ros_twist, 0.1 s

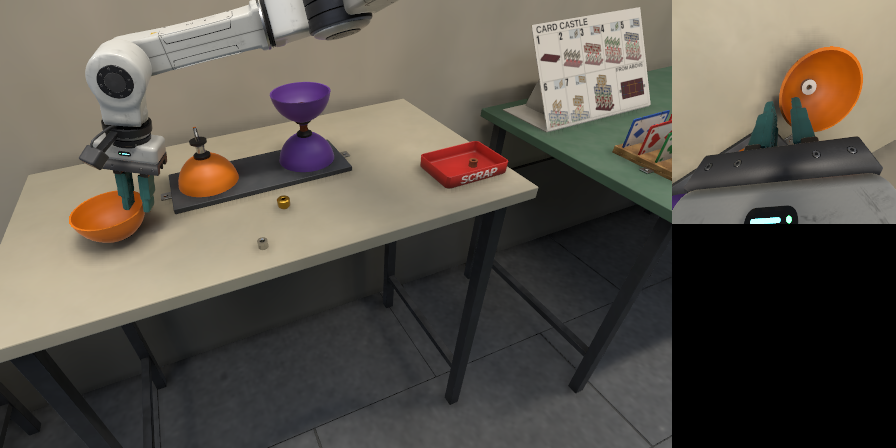R 707 460 71, 8 20 -98, 34 91 22, 22. Base. Camera 20 346 461, 74 -27 -61, -38 -92 -5

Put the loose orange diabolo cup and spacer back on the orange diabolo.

twist: {linear: {x: -0.003, y: -0.001, z: -0.016}, angular: {x: 0.00, y: 0.00, z: 0.00}}
gripper: {position: 0.022}
cmd_vel: {linear: {x: 0.000, y: 0.000}, angular: {z: 0.00}}
